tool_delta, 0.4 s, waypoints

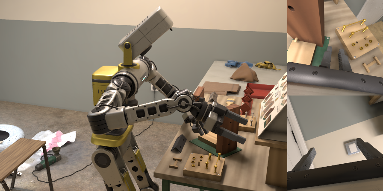R 317 490 1044, 90 37 -24, 30 -11 95, 110. L 286 739 1553, 42 68 -60, -82 1 -57, 19. Base. Camera 1667, 0 33 94, 100 0 0

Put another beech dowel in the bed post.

R500500500 L543605510497491502500 B500500500
